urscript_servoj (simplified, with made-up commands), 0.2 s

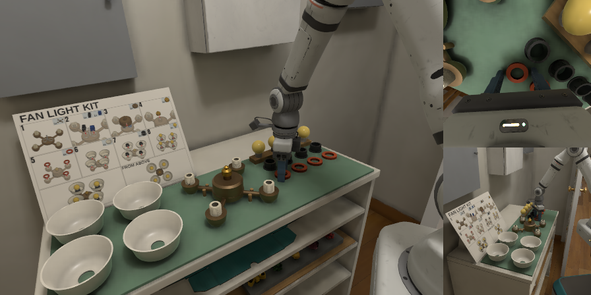R joints 36 30 121 0 29 132, 423 -264 22, 1 0 -100, 21 -98 0, 60. Torso joints 491. Base. Camera 216 378 429, 49 -76 -43, -85 -52 -7
servoj([0.6296, 0.5225, 2.1060, 0.0073, 0.5057, 2.2990])
rq_move(116)
set_torso([0.491])
set_base([0.000, 0.000, 0.0000])

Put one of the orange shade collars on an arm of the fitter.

rq_move(158)
set_base([0.000, 0.000, -0.0003])
